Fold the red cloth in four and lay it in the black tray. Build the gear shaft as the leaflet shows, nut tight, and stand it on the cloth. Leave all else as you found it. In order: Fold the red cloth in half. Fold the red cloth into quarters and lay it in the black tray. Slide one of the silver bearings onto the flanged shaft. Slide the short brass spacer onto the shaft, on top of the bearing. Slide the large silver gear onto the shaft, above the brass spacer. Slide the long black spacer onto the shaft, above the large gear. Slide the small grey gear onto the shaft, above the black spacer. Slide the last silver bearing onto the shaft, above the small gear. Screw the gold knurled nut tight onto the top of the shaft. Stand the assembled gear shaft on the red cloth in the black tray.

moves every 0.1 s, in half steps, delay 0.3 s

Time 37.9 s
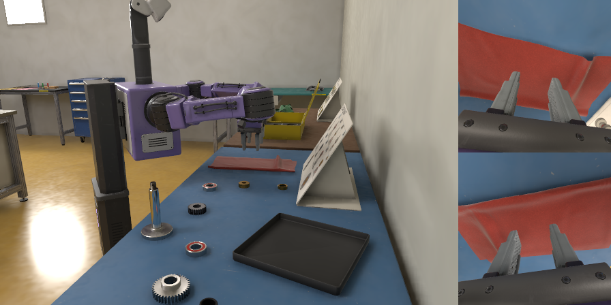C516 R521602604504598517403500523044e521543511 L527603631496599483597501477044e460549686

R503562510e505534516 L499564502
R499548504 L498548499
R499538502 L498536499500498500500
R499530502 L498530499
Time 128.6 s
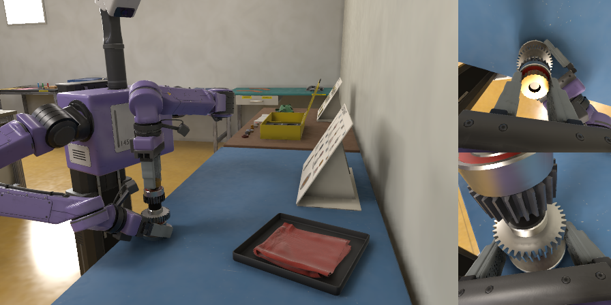C516 R451619469558550564574499433083e338569436 L449588468500600500479500402039e492545538

L503500500500626500500e495518496
L503500500500626500500e498506499
L503500500500626500500e500500500
L503500500500626500500e502496501
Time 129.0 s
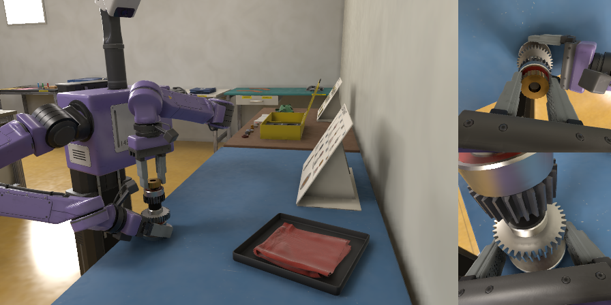C516 R451619469558550564574499433083e338569436 L449588468500600500415500447039e491553537

L503500500500620500500
L503500500500582500500
L503500500500540500500
hold
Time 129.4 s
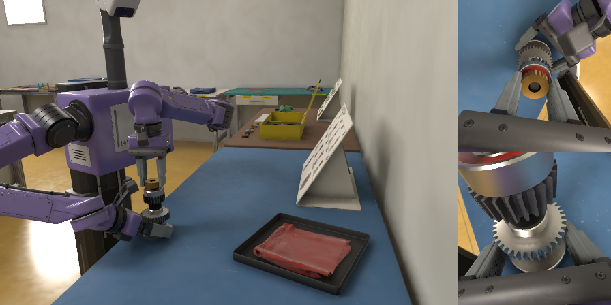C516 R451619469558550564574499433083e338569436 L449588468500600500403500522039e491554537

hold
hold
L503500500500500500513
hold
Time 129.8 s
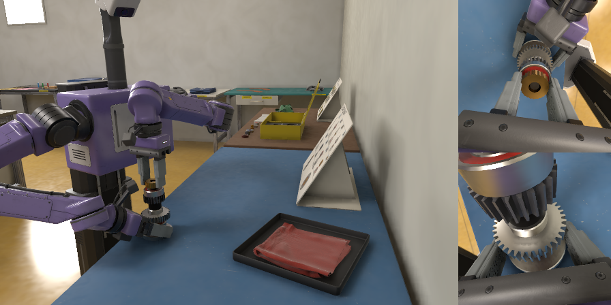C516 R451619469558550564574499433083e338569436 L449588468500600500412500548039e491556537

hold
L499500502
L499500502500474500500
L499500502500432500500
L502500501500394500500
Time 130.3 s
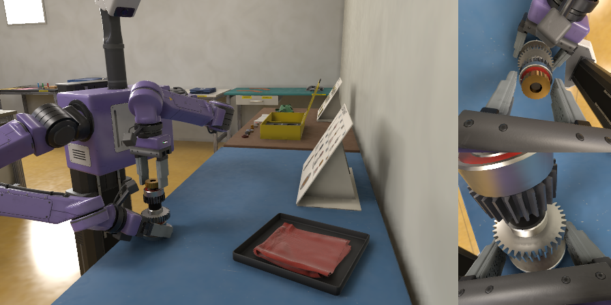C516 R451619469558550564574499433083e338569436 L449588468500600500412500548052e491556537

L502498501500376500500e508442509
L502498501500372500500
L500498500498372499500e501448508
L502500501498372499500
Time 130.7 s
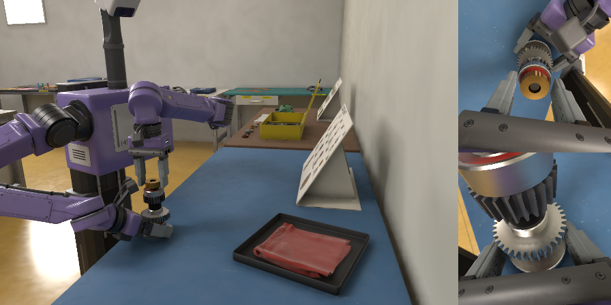C516 R451619469558550564574499433083e338569436 L449588468500600500401500516052e492551538

L502500501500372500500e495452506
L502500501500372500500
L500498500500372500500e490450507
L499498502500372500500
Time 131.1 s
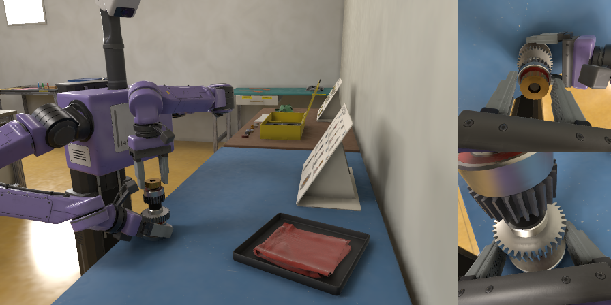C516 R451619469558550564574499433083e338569436 L449588468501600500420501440052e492541539

L499498502500372500500e484452508
L502500501500372500500
L502500501500372500500e478452509
L502498501500372500500
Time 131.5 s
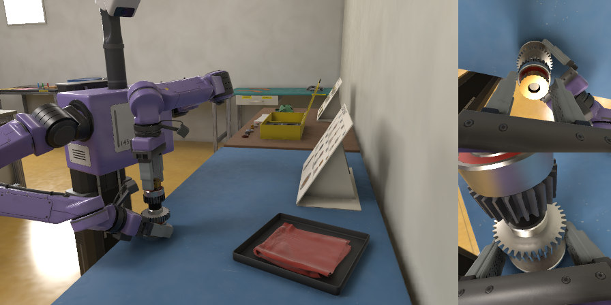C516 R451619469558550564575499433083e338569436 L449588468500600501488501401052e490531540

L500500500500372500500e472454507
L502500501500372500500
L500500500500372500500
L502498501500372500500e461456508
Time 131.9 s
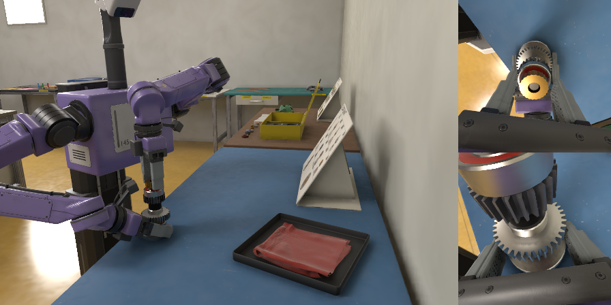C516 R451619469558550564575499433083e338569436 L449588468500600501564501423052e486522542

L500498500500372500500
L502498501500372500500e474476505
L502498501498372499500e486486502
L500500503500372500500e500498500
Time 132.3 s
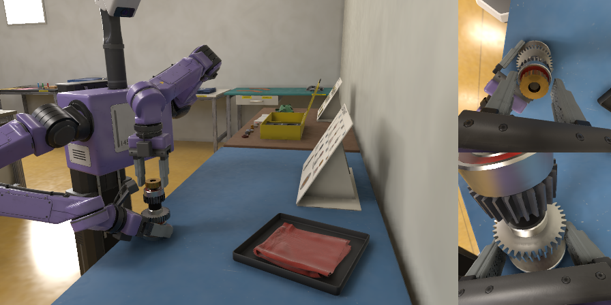C516 R451619469558550564575499433083e338569436 L449588468500600501600500493052e479513543

L500500503500372500500e503500500
L499500502500372500500e504504498
L500500500498372499500e498500499
L500500500500396500500e500500500
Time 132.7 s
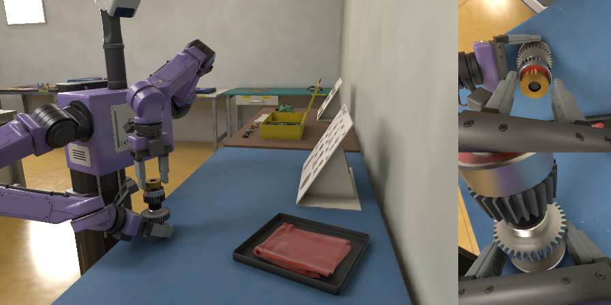C516 R451619469558550564575499433083e338569436 L449588468500600500574500567052e476509544

L502498501500440500500
L500498500500478500500
hold
L499500502
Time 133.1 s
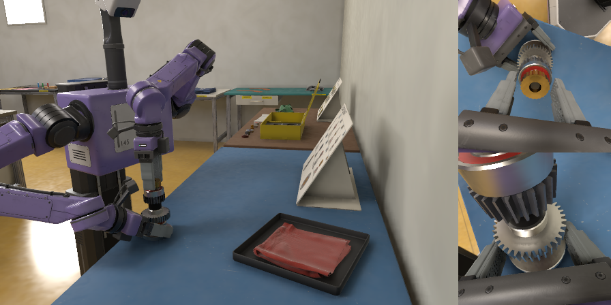C516 R451619469558550564575499433083e338569436 L449588468500600500506500600052e476510544

hold
hold
hold
L502500501500500500460
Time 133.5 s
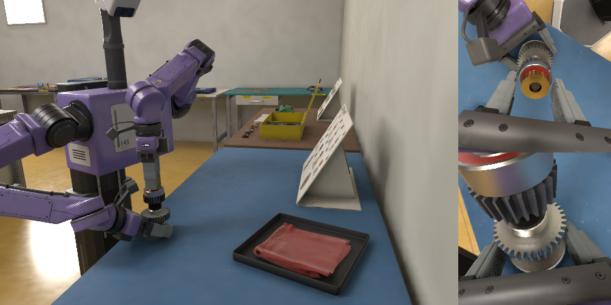C516 R451619469558550564575499433083e338569436 L449588468500600500496500600052e476509544

L502500501500500500460
L500500500500500500461
hold
L500500500500524500500
L500500500500568500500e528526496
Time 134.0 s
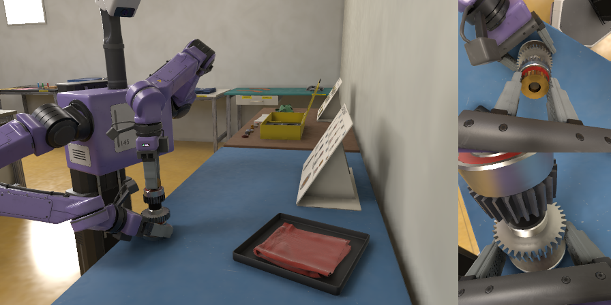C516 R451619469558550564575499433083e338569436 L449588468500600500496500600039e476509544

L500500500500606500500
L500500500502626501500e546550492
L500500500502630501500
L502500501502632501500e539552492
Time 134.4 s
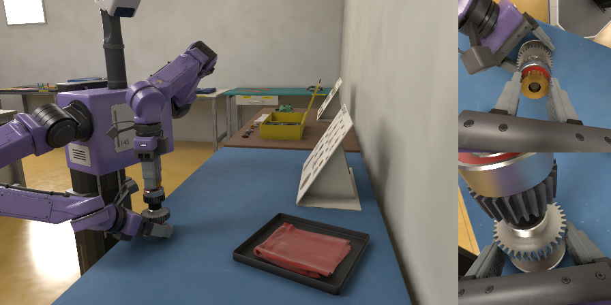C516 R451619469558550564575499433083e338569436 L449588468501600500520500598039e477511544

L502500501502632501500
L502500501500632500500e532554494
L502498501500630500500
L502498501499630502500e524558491
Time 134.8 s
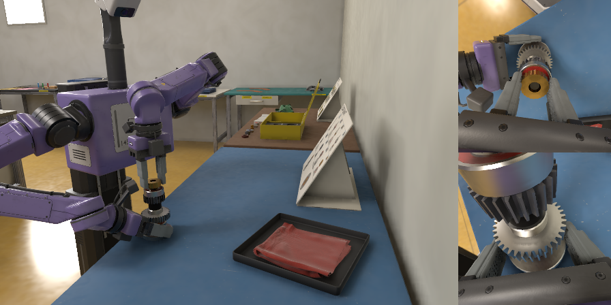C516 R451619469558550564575499433083e338569436 L449588468500600500585500552039e485519542

L502498501502630501500
L502498501502630501500e514558491
L502498501502630501500
L502498501502630501500e509558492
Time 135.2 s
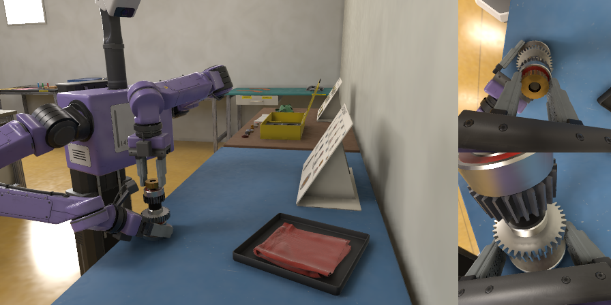C516 R451619469558550564574499433083e338569436 L449588468500600500596500473039e490528541

L502498501502630501500
L502498501502630501500e502558491
L502498501502632501500
L503498500502632501500e493556490
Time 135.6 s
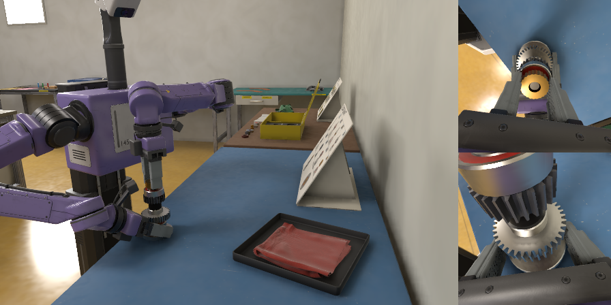C516 R451619469558550564574499433083e338569436 L449588468500600501546500411039e492538539

L503498500500632500500
L503498500500630500500
L503498500500630500500e494522495
L503498500500630500500e498506499
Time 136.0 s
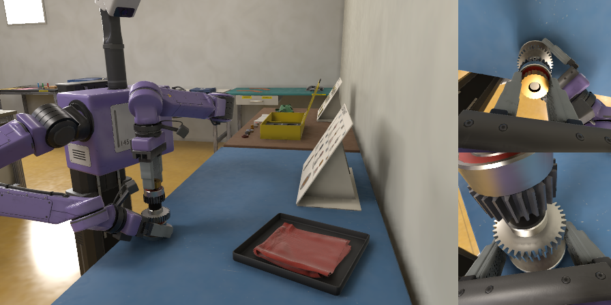C516 R451619469558550564574499433083e338569436 L449588468500600501466501406039e492549538

L503498500500630500500e498502499
R499500502500498500500 L503498500500632500500e500500500
L501498498500632500500e500498500
L501498498499632502500e502498501
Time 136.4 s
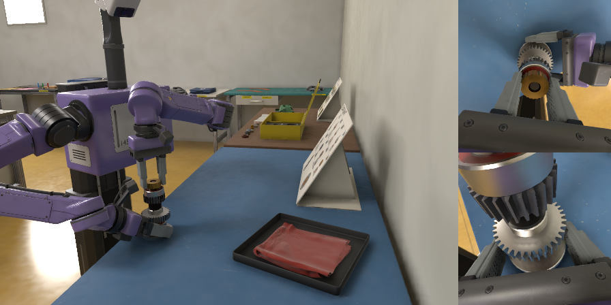C516 R451619469558550564574500433083e338569436 L449588468500600501408501461039e491554537

L500498500500606500500
L500496500500562500500
hold
hold
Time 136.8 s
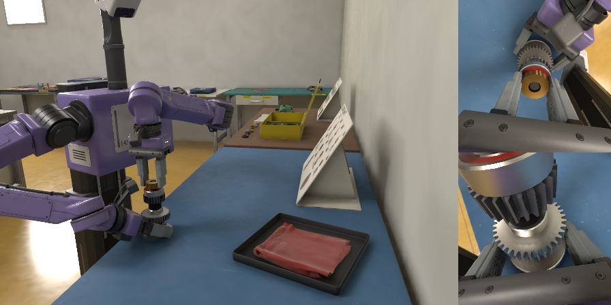C516 R451619469558550564575500433083e338569436 L449588468501600500409500540039e491554537

hold
L502496501500500500513
hold
L500498500
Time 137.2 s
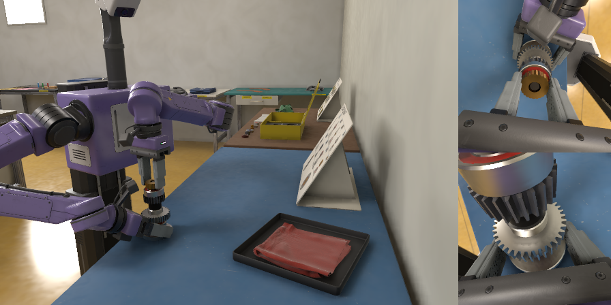C516 R451619469558550565575500433083e338569436 L449588468501600500417501556039e491555537

hold
L497500500500492500500
L499500502500454500500
L499500502500410500500
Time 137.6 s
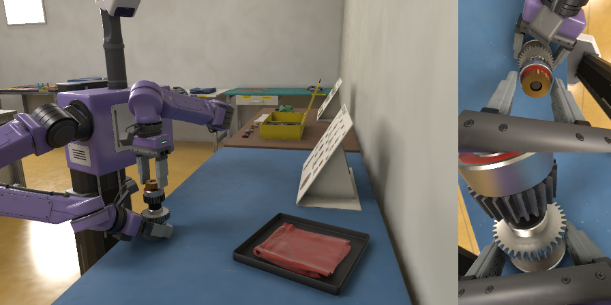C516 R451619469558550565575499434083e338569436 L449588468501600500417501556052e491555537

L500500503500380500500e510446510
L500498500500370500500e506448509
L500498500498370499500
L500498500498370499500e500448507
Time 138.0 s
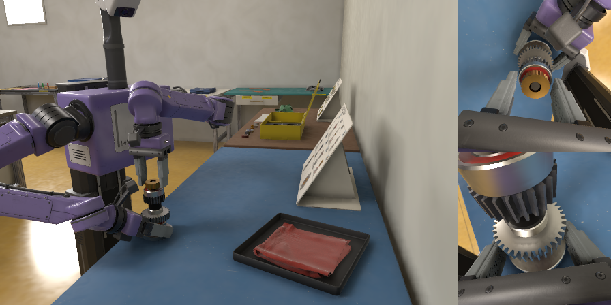C516 R451619469558550565575499434083e338569436 L449588468501600501403501525052e491551537

L500500503498370499500
L500500503499370502500e497450510
L500498500500370500500
L500498500500370500500e487450508
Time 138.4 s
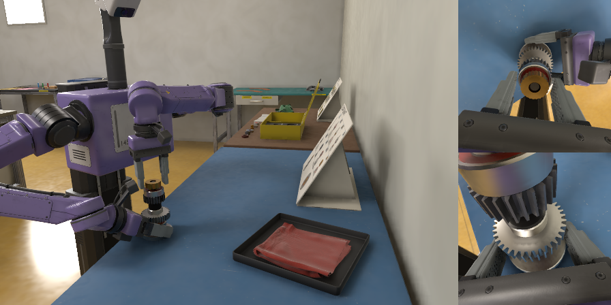C516 R451619469558550565575499434083e338569436 L449588468501600501416501446052e492541539

L500498500500370500500
L500500503500368500500e484452508
L502498501500368500500
L499498502500370500500e474450508
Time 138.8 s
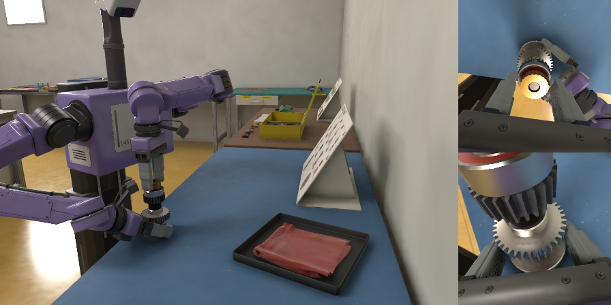C516 R451619469558550565575499434083e338569436 L449588468501600501482501402052e490531540

L500498500498370499500
L499500502500370500500e468454506
L500500500500370500500
L500500500500370500500e462458507
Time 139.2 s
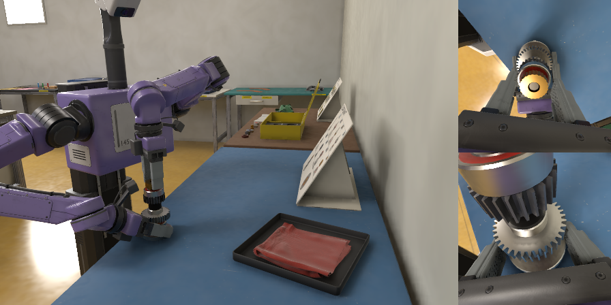C516 R451619469558550565575499434083e338569436 L449588468500600501560501420052e487522542

L500498500500370500500
L499498502500370500500e471472505
L502498501500370500500e488486503
L502500501500370500500e497496500
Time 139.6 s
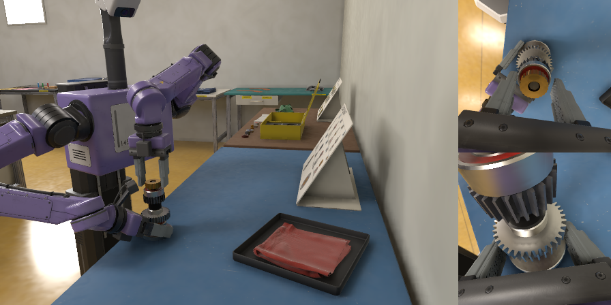C516 R451619469558550565575499434083e338569436 L449588468500600500599500490052e480513543

L502500501500370500500e497498500
L499500502500370500500e500500500
L499500502500370500500e503502500
L500500500500376500500e504504498
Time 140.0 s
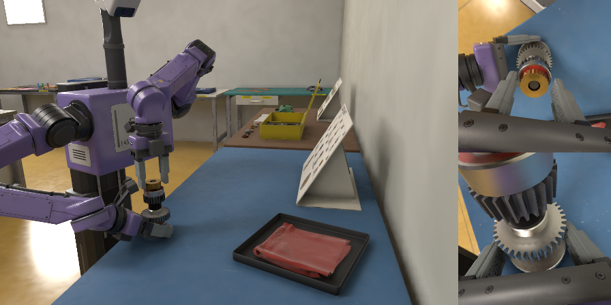C516 R451619469558550565575499434083e338569436 L449588468500600500575500566052e476510544

L500502500500414500500e507506498
hold
L499502502e508508499
Le506506499
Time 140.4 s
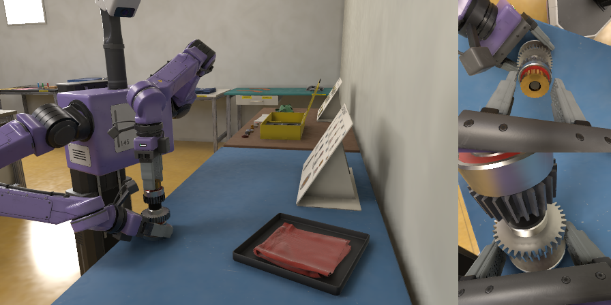C516 R451619469558550565575499434083e338569436 L449588468500600500506500600052e476510544

hold
hold
L500500500501500498460
L502500501500500500460
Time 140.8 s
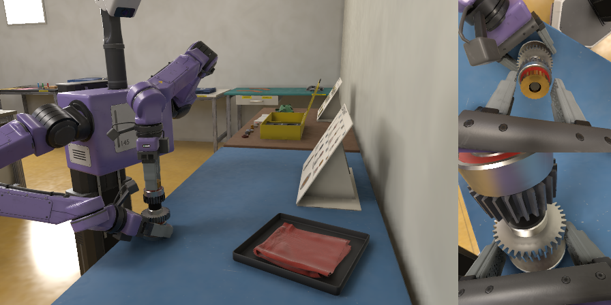C516 R451619469558550565575499434083e338569436 L449588468500600500496500600052e477511544

L502498501498500499460
hold
L500498500500506500500
L500498500500544500500
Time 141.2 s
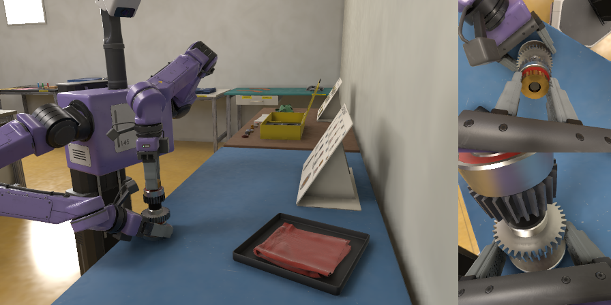C516 R451619469558550565575499434083e338569436 L449588468500600500496500600038e477511543

L500498500500588500500e532532494
L500498500500620500500
L500498500500630500500e543550493
L500498500500630500500
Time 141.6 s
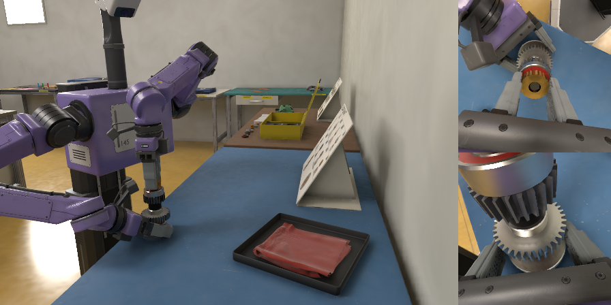C516 R451619469558550565575499434083e338569436 L449588468500600500511500599038e478511543

L500498500500630500500e535554494
L502498501500630500500
L502498501502632501500e526556492
L502498501502632501500
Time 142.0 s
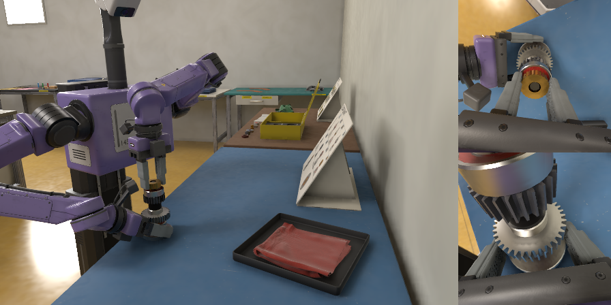C516 R451619469558550565575499434083e338569436 L449588468500600500579500561038e485519542

L502498501502630501500e517556490
L502498501500630500500
L502498501500630500500e512558491
L502498501502630501500
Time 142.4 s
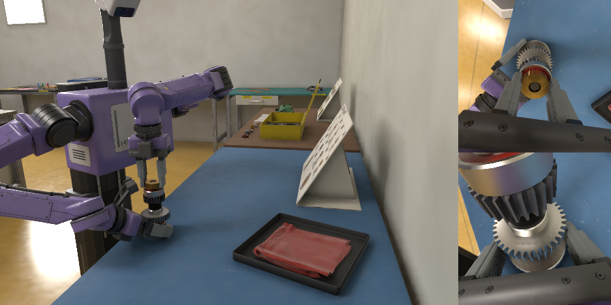C516 R451619469558550565575500433083e338569436 L449588468500600500599500483038e490529541

L502498501502630501500e503556490
L502498501502632501500
L502498501500632500500e499556492
L502498501500632500500
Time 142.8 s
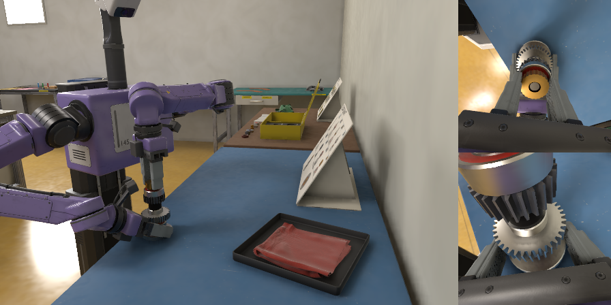C516 R451619469558550565575500433083e338569436 L449588468500600500555500417038e492539539

L502498501500630500500e492556494
L502498501501630498500
L502498501501630498500e494522495
L503498500501632498500e495506496
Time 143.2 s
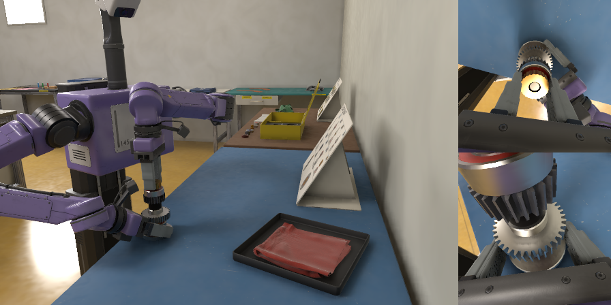C516 R451619469558550565575500433083e338569436 L449589468500600500476500403038e492549538

L503496500503632500500e497494498
L503496500503632500500e497496498
L503496500501630498500e500492500
L502496501500630500500e500498500
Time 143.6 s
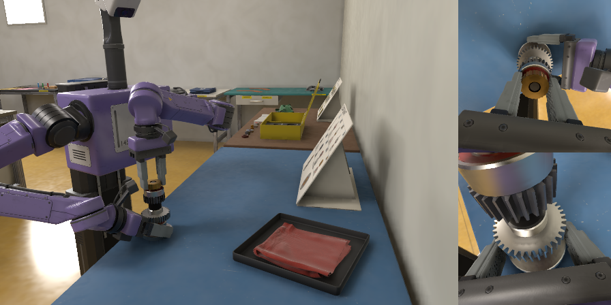C516 R451619469558550565575500433083e338569436 L449589468500600500413500451038e491555537

L502496501500624500500e502496501
L501496498500586500500
hold
hold
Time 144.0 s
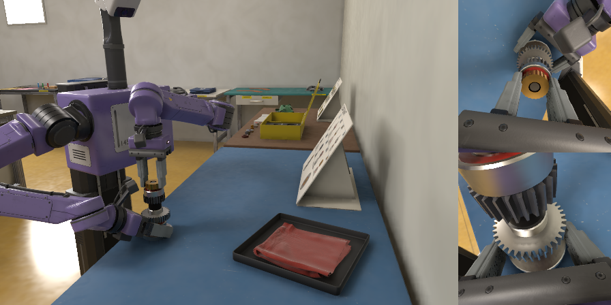C516 R451619469558550564575500433083e338569436 L449589468500600500405500531038e491555537

hold
L500496500498500499514
hold
L499498502
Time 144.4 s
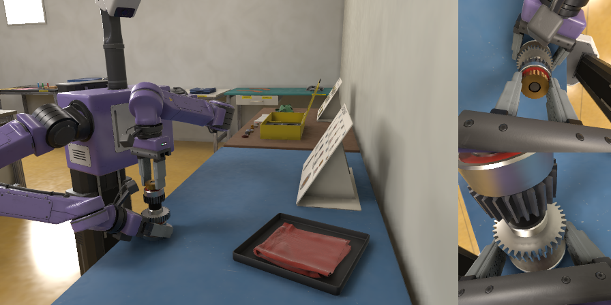C516 R451619469558550565575500433083e338569436 L449589468500600500417500556038e491555537

hold
L499500502501492498500
L499500502501454498500
L499500502500412500500
L500500500499380502500e510448510
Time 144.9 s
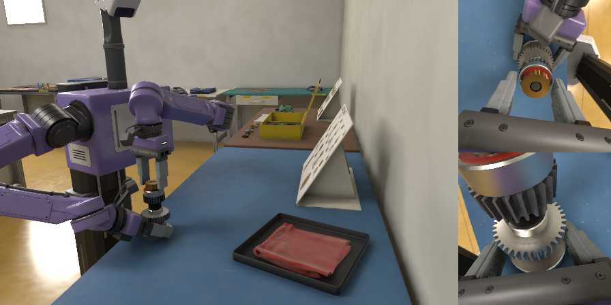C516 R450619469558550565575499434083e338569436 L449588468500600500417501556052e491555537

L500498500499372502500e504450505
L499498502500370500500
L499498502500370500500e498446506
L500500503500368500500
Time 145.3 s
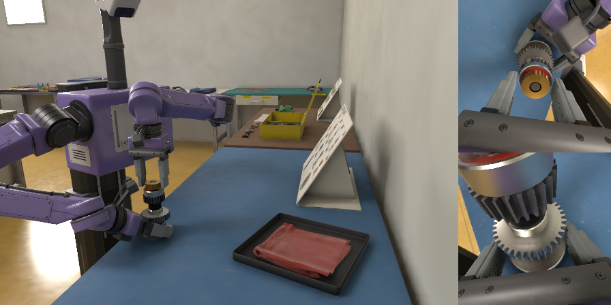C516 R450619469558550565575499434083e338569436 L449588468501600500401501515052e492549538

L502500501500370500500e494450508
L502498501500370500500
L500498500500370500500e487450508
L500498500500370500500
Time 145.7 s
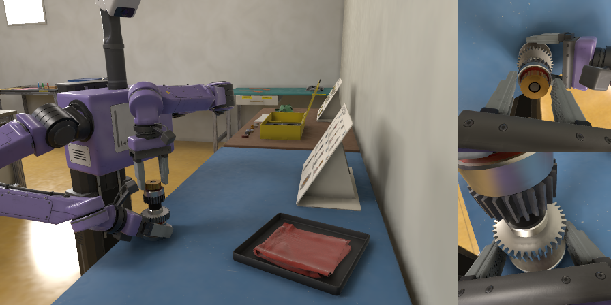C516 R450619469558550565575499434083e338569436 L449588468500600501422501437052e492539539

L499500502500370500500e480448507
L500498500500370500500e477448507
L499498502500370500500
L500498500500370500500e472454507
